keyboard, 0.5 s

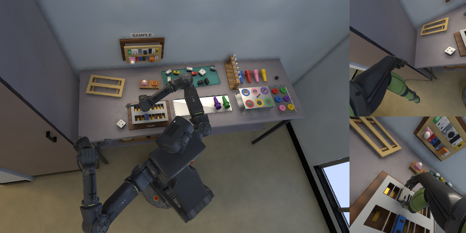R -85 1294 681, 1 100 -1, -15 1 99, 39, tips 15 19 124, 23 74 125, 6 74 125, -10 43 56, -22 42 51. L -318 1072 300, 0 100 0, 63 0 -77, 96, tips 15 12 123, 21 -106 124, 4 -106 125, -13 -107 122, -28 -104 102. Base. Camera 1377, 10 90 42, 99 -11 0

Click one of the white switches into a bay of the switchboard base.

R> d1 f19 s1 x15 L> d1 s1
